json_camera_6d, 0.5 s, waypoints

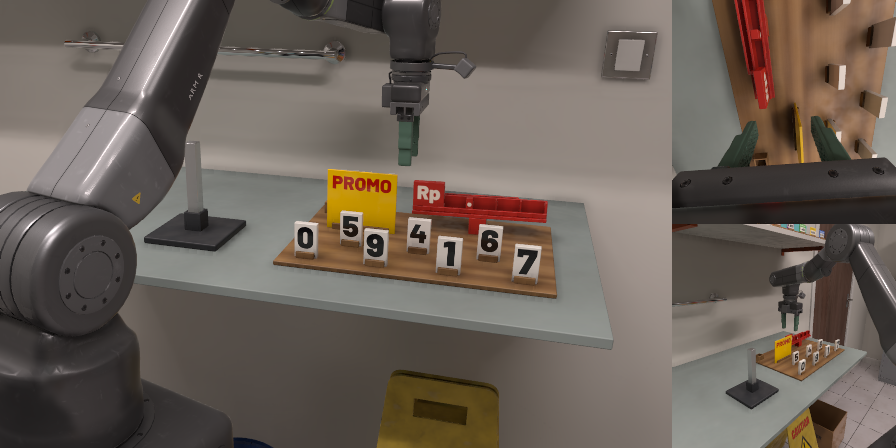R 121 -117 1142, 0 94 33, -26 32 -91, 60. Camera 419, 2 -94 -34
{"arm": {"position": [0.121, -0.117, 1.142], "rotation": [0.967, 0.088, -0.241, -0.256, 0.319, -0.913], "gripper": 0.060}}

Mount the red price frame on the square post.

{"arm": {"position": [0.236, -0.076, 1.160], "rotation": [0.967, 0.078, -0.244, -0.256, 0.317, -0.913], "gripper": 0.060}}
